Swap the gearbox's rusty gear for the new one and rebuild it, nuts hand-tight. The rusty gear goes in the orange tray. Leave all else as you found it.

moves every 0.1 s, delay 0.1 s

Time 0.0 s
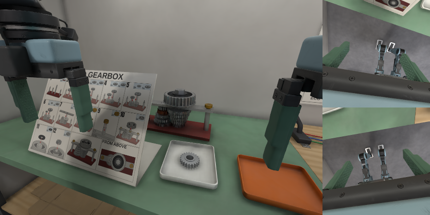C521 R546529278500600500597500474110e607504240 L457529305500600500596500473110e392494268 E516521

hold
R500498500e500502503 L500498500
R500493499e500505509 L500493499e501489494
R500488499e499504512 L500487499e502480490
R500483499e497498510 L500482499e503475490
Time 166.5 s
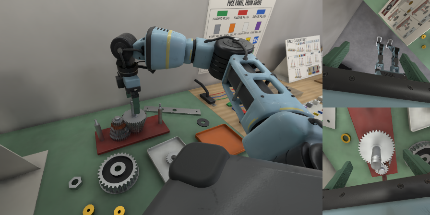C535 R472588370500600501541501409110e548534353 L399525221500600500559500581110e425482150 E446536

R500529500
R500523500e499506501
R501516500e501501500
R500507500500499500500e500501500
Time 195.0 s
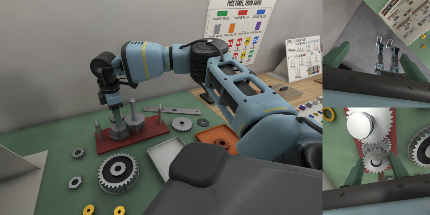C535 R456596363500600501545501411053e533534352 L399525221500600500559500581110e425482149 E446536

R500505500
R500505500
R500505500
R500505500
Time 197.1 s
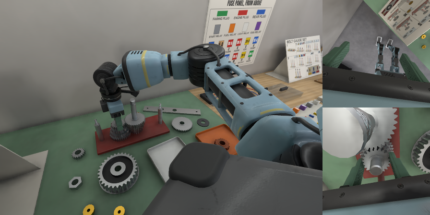C535 R456603363500600501545501411053e532537352 L399525221500600500559500581110e425482150 E446536

hold
hold
hold
hold
R500492500
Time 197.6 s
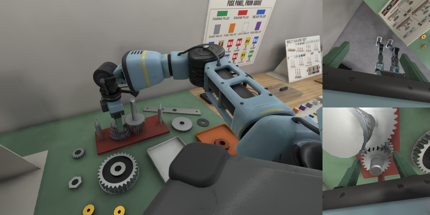C535 R456603363500600501545501411069e532537352 L399525221500600500559500581110e425482150 E446536

R500482499
R497471497
R492466494500500500489
R479472487500501500500
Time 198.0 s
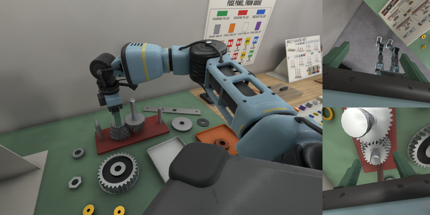C535 R454592362499600501545501411062e532533352 L399525221500600500559500581110e425482150 E446536

R467482479
R461491474500501500500
R461497474501502500500e463495486
R464507476e464498485
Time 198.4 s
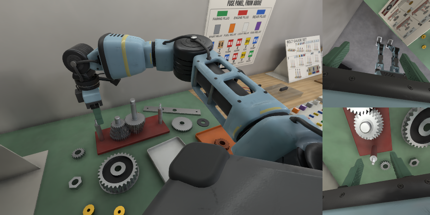C535 R437587350500600501543501410058e517530347 L399525221500600500559500581110e425482150 E446536

R468517479500501500500
R472528482500501500500
R475535484
R476538484500501501500
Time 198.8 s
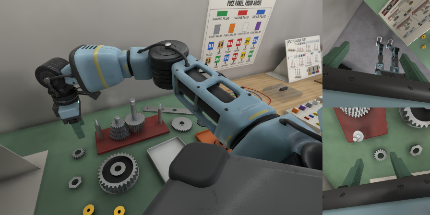C535 R425600342500600501542501409058e503535341 L399525221500600500559500581110e425482150 E446536

R478536485
R487522491
R495507497
R500500500
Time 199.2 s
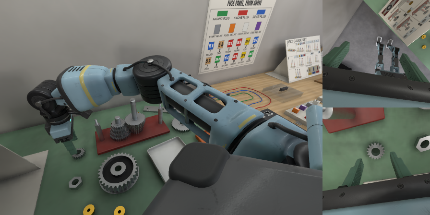C535 R420608338499600501541501409058e497541337 L399525221500600500559500581110e425482150 E446536

R501500500500500500500
R500502501
R500514501
R500526500
